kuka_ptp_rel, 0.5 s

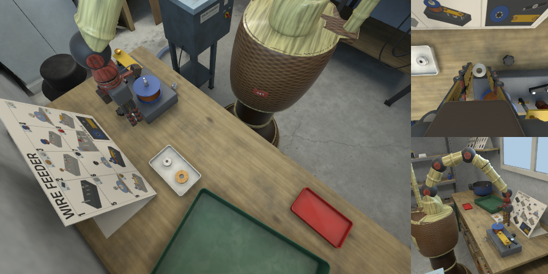R joints 38 33 34 77 0 36 -19, 520 -382 846, -1 0 -100, -32 -95 0, 35. Torso joints 268. Camera 748 3 1438, -40 -17 -90, -43 90 2

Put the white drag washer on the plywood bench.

PTP_REL {A1 -0.33, A2 5.49, A3 0.84, A4 -3.38, A5 0.01, A6 -3.00, A7 0.32}
GRIP(31.1)
